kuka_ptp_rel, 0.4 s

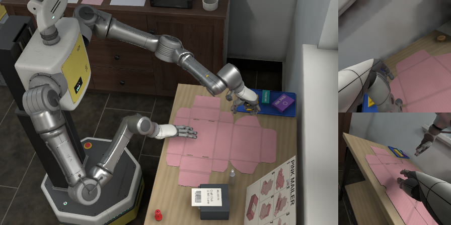R joints 21 32 -56 125 7 -75 44, 506 -57 745, 8 4 -100, 88 47 9, 40, tips 30 104 101, 29 155 104, 5 166 110, -19 157 105. L joints 65 17 -49 61 36 -81 56, 812 68 848, -17 -2 -99, -97 -14 17, 36, tips 13 -13 129, 16 -84 126, 6 -47 81, -11 -44 71. Torso joints 666. Base. Camera 806 -1146 2259, -17 63 -76, 98 19 -6

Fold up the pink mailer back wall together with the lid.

R: PTP_REL {A1 0.01, A2 -0.08, A3 -0.06, A4 -0.04, A5 -0.08, A6 -0.03, A7 0.03}
R: GRIP(39.2)
L: PTP_REL {A1 -0.84, A2 -0.56, A3 -0.46, A4 -1.08, A5 -0.65, A6 1.50, A7 0.02}
L: GRIP(28.6)
L: SET_thumb({thumb_x 0.9, thumb_y -2.1, thumb_z -2.3})
L: SET_index({index_x 0.7, index_y 1.1, index_z 0.0})
